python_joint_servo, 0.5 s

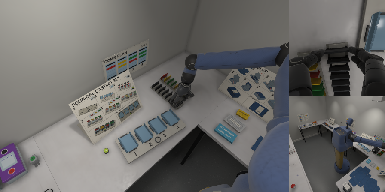R joints 103 64 -124 108 -67 -2 43, 660 -497 49, 0 0 -100, 3 100 0, 76, tips 0 -48 177, 15 44 178, -15 57 178. Torso joints 730. Base. Camera 196 169 1001, 51 -38 -77, -55 -83 5
arm.servo_j([1.794, 1.120, -2.157, 1.877, -1.177, -0.028, 0.750])
arm.gripper.move(0.076)
arm.move_thumb(0.000, -0.048, 0.177)
arm.move_index(0.015, 0.044, 0.178)
arm.move_middle(-0.015, 0.057, 0.178)
torso.move(0.730)
base.move(0.000, 0.000, 0.000)

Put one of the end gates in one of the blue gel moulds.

arm.servo_j([1.830, 1.129, -2.133, 1.895, -1.232, -0.007, 0.766])
arm.gripper.move(0.060)
arm.move_thumb(0.000, -0.036, 0.175)
arm.move_index(0.015, 0.031, 0.176)
